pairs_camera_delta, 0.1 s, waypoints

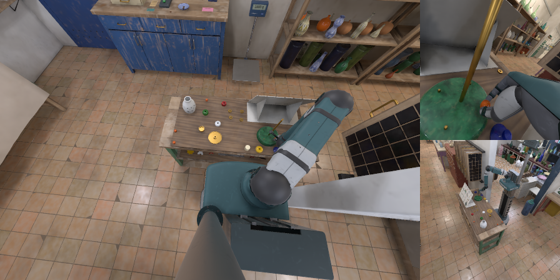R 486 -10 1023, -13 17 98, 88 -43 19, 7, tips 15 31 124, 15 62 125, 7 44 63. Base. Head 5 67. Camera 1014, 0 -40 -92

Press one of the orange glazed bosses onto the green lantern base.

position x=+0 y=+4 z=+13 rotation rx=+0.0 ry=+0.7 rz=+1.3 grip=-7 thumb thumb_x=+2 thumb_y=+18 thumb_z=-6 index index_x=+3 index_y=-18 index_z=-7 middle middle_x=+0 middle_y=+0 middle_z=+0 | base forward=+0 left=+0 turn_left=+0.0
